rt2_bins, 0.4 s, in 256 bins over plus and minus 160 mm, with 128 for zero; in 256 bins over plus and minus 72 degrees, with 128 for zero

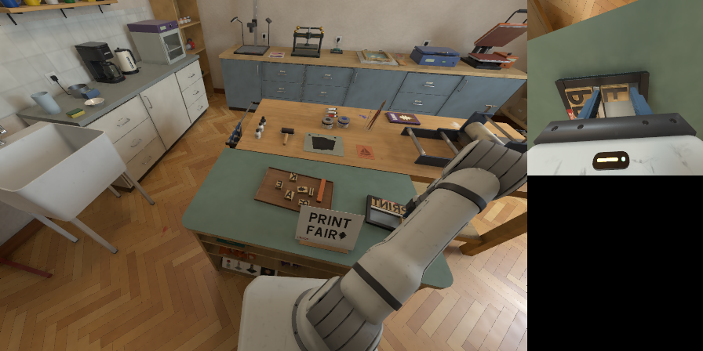R 455 -465 32, 0 0 -100, -93 36 0, 54. Base. Camera 4 154 769, 69 4 -73, 6 -100 0

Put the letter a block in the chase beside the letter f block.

0 130 139 144 128 128 128 130 128 128 128
